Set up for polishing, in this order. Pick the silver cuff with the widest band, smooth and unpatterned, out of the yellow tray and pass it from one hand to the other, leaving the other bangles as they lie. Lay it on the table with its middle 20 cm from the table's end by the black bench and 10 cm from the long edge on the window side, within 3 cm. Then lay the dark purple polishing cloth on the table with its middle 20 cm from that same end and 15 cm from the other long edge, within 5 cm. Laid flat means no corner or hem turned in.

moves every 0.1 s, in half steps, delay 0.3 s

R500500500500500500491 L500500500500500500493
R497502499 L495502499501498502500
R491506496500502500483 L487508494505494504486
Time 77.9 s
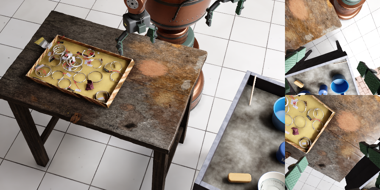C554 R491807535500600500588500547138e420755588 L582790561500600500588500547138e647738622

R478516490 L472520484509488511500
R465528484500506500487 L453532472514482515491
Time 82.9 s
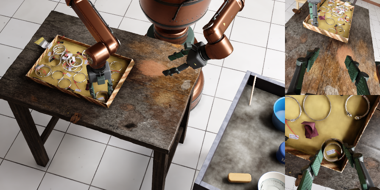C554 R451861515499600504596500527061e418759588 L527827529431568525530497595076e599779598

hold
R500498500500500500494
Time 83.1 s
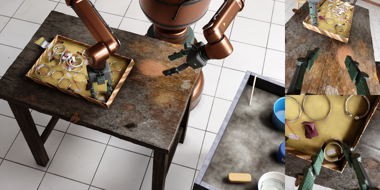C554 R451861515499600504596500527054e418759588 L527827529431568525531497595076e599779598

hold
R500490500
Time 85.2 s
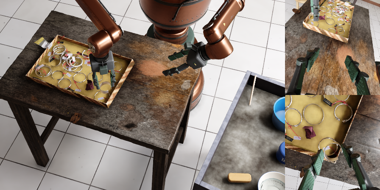C554 R458846518501600504598498520053e420751592 L527827529431568525531497595076e599779598

R634492552503542489500
R635492554503542489500
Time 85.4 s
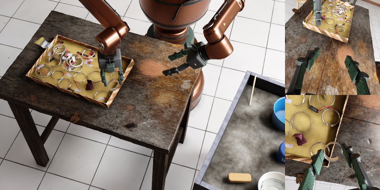C554 R467845521503600504599497510053e419751591 L527827529431568525531497595076e599779598

R630494552503540489500
R621494548501538490500
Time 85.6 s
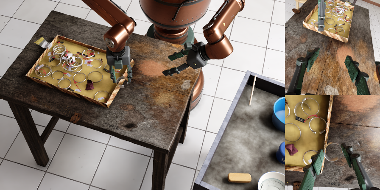C554 R474845524505600504600495502053e419753590 L527827529431568525531497595076e599779598

R598494539502530492500
R573494528501524495500
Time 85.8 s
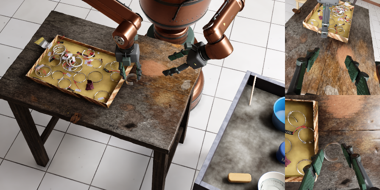C554 R487845529509600504599492488053e419757588 L527827529431568525531497595076e599779598

R544496518
hold
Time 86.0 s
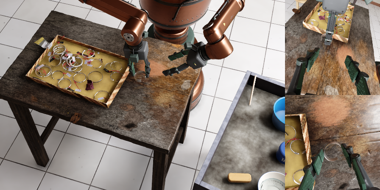C554 R497844533512599503597489477053e419762585 L527827529431568525531497595076e599779598

hold
hold
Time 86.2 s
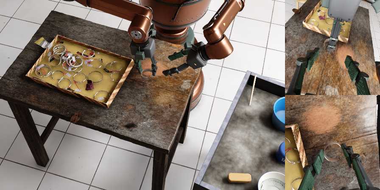C554 R504844536513599502595488470053e420766582 L527827529431568525531497595076e599779598

hold
hold
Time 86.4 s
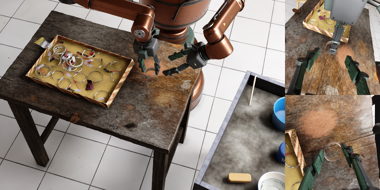C554 R506844537514599502594487468053e420768581 L527827529431568525531497595076e599779598

L489508505
L477520509
L455542515499502503500e486516499
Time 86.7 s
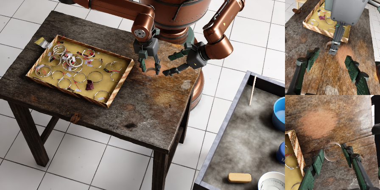C554 R506844537514599502594487467053e420768581 L527827529431568525531497595076e599779598

L438558521499504503500e472528500
L428566525
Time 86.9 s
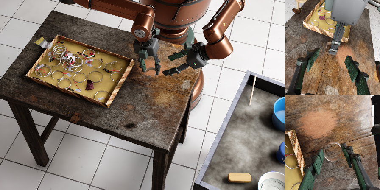C554 R506844537514599502594487467053e420768581 L527827529431568525530497595076e599779598

L428566525
L437558524
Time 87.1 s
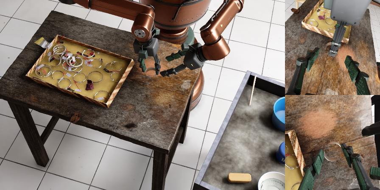C554 R506844537514599502594487467053e420768581 L523831530430567525531497595076e599780598

R503498501 L449550519
L463536516
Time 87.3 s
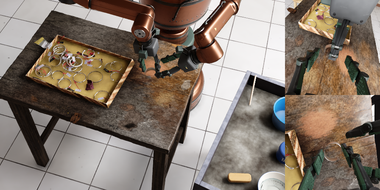C554 R506844537514599502594487467053e420768581 L518836532430567526532497595076e596783598

L476524510
L487512506
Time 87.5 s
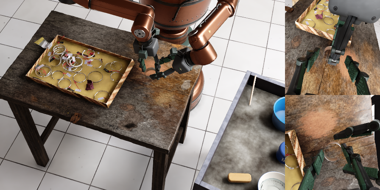C554 R506844537514599502594487467053e420768581 L513840534430567526532497595076e594786598

hold
hold
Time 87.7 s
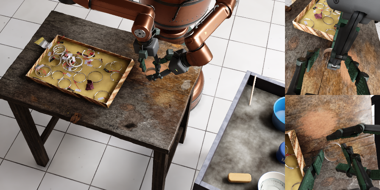C554 R506844537514599502594487467053e420768581 L510844535430567526532497595076e593788599

L498500501500500500471
hold
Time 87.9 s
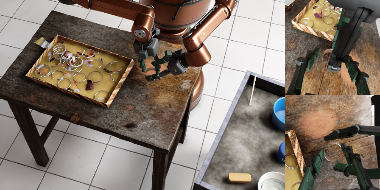C554 R506844537514599502594487467053e420768581 L509845535430567526532497595076e592788599

hold
hold
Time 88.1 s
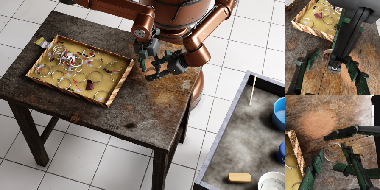C554 R506844537514599502594487467053e420768581 L508845535430567526532497595076e592789599

hold
hold
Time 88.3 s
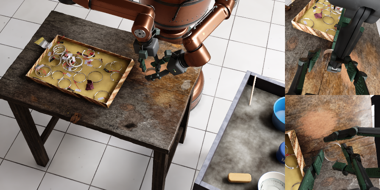C554 R506844537514599502594487467053e420768581 L508845535430567526532497595067e592789599

hold
L501498502500502500493
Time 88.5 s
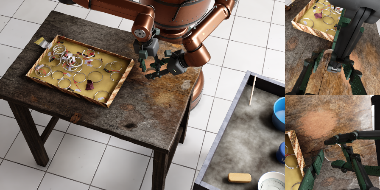C554 R506844537514599502594487467053e420768581 L508845535430567526532497595054e592789599

hold
hold
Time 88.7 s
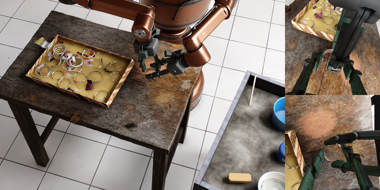C554 R506844537514599502594487467053e420768581 L508845535430567526532497595053e592789599

hold
L501500502500500500500
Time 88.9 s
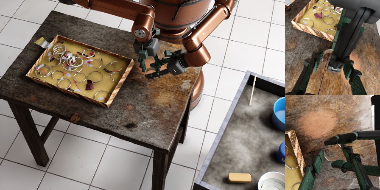C554 R506844537514599502594487467053e420768581 L508845535430567526532497595053e592789599

hold
hold
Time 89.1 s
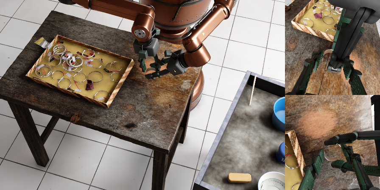C554 R506844537514599502594487467053e420768581 L508845535431567526533497595053e591789599

hold
hold
hold
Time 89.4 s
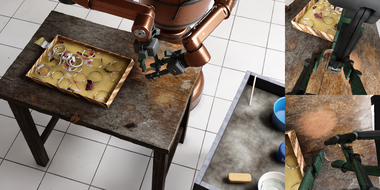C554 R506844537514599502594487467053e420768581 L508845535430567526532497595053e591789599

R500498500500500500517
hold
hold
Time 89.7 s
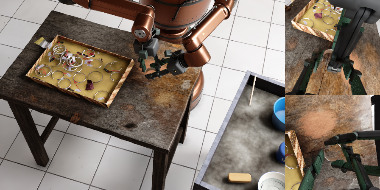C554 R506844537514599502594487467053e420768581 L508845535430567526532497595053e591789599

hold
R501500502
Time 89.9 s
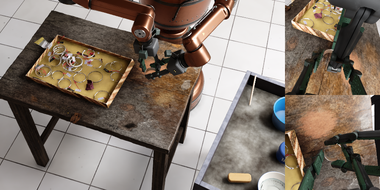C554 R506844537514599502594487467055e420768581 L508845535430567526532497595053e591789599

hold
R501494502
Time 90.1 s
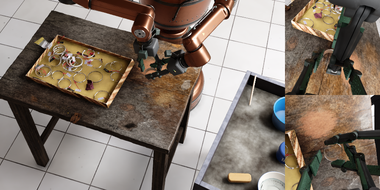C554 R506844537514599502594487467070e420768581 L508845535431567526533497595053e591789599

R498486501
R494464501
R488436500
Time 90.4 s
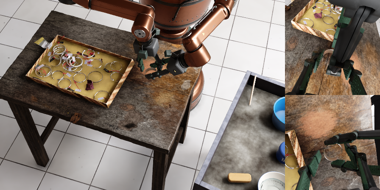C554 R506844537514599502594487467070e420768581 L508845535431567526533497595053e591789599

R476410503 L503500510500504500500
R459394509 L510502524501508502500
